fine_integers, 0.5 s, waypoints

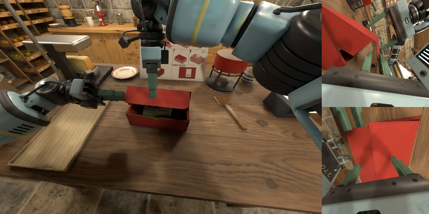R 518 24 176, -28 0 -96, 96 0 -28, 90. L 488 128 165, -4 -100 -5, -49 -3 87, 20. Base. Head 0 46. Camera 224 1 390, 69 0 -72, 0 -100 0
51753,2450,17563,-20734,-20725,2972,8961,48813,12754,16483,15763,-4421,3615,2010,0,0,0,20,8049

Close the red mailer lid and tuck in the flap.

51847,2357,17530,-20724,-20713,2983,8961,56119,14198,14138,16778,-11455,5989,1355,-27,-46,1,35,8067
